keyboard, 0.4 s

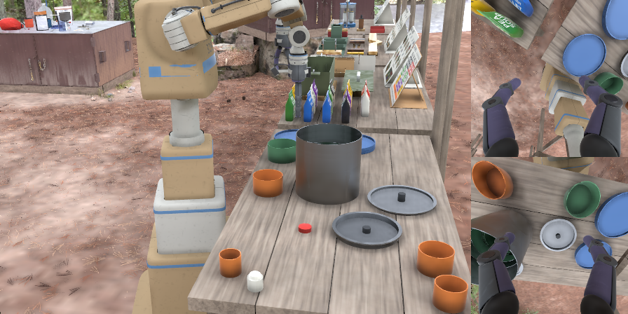R 190 501 1727, 0 100 0, 10 0 100, 117, tips 0 -67 146, 0 66 147. L 177 469 2151, 0 100 0, 39 0 -92, 99, tips 0 58 146, 0 -57 147. Base. Camera 722, -1 36 93, 100 3 0

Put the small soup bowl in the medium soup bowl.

R> a26 f62 w67 q4
